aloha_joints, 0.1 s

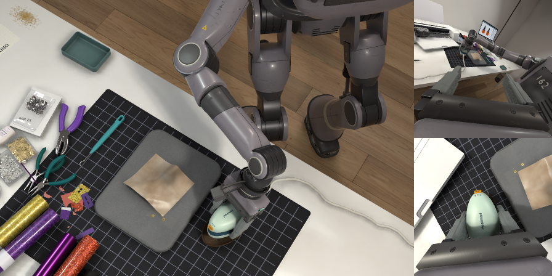R joints 61 42 -55 71 -138 94 83, 568 -426 69, 17 -36 -92, -90 -44 0, 61. L joints 39 35 -16 118 -73 71 -12, 396 88 320, 6 -98 -21, -94 -12 31, 94. Torso joints 312. Camera 1047 -652 1407, -45 15 -88, 20 98 6
[0.684, 0.615, -0.280, 2.057, -1.275, 1.232, -0.209, 1.00, 1.062, 0.738, -0.963, 1.246, -2.406, 1.634, 1.454, 0.65, 0.312]

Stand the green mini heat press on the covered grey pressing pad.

[0.683, 0.615, -0.279, 2.058, -1.275, 1.232, -0.209, 1.00, 1.071, 0.777, -0.948, 1.294, -2.387, 1.668, 1.447, 0.55, 0.312]
